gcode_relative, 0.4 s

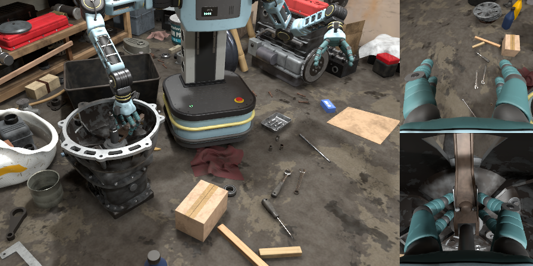R 354 -440 323, 1 0 -100, 68 73 0, 34, tips 19 -26 130, 19 24 130, -19 29 131, -19 -30 131. L 420 392 560, 72 -33 -61, -51 -85 -14, 112, tips 19 66 131, 19 -66 131, -19 -66 131, -19 66 131. Camera 1583 -473 1186, -78 21 -59, 25 97 2

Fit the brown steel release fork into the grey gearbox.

T1 G91 G1 X-0.1 Y-0.3 Z-0.3 A0.0 B0.0 C0.0 S18.3
T1 M100 (index) 0.0 0.6 1.3
